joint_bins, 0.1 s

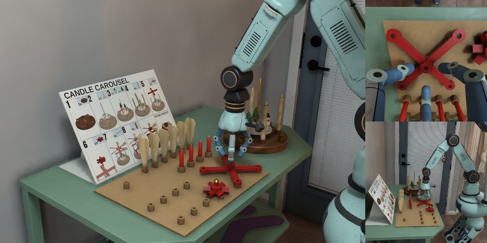R joints 2 22 121 1 29 -63, 395 -16 894, 1 0 -100, 51 86 1, 48, tips 0 -32 146, 28 16 146, -28 16 147. Torso joints 277. Base. Camera -200 1002 1436, 58 -74 -35, -79 -62 2

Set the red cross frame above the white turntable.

128 131 128 128 125 128 71 128 128 128 127 128 128 128 128 128 128 128 128 128
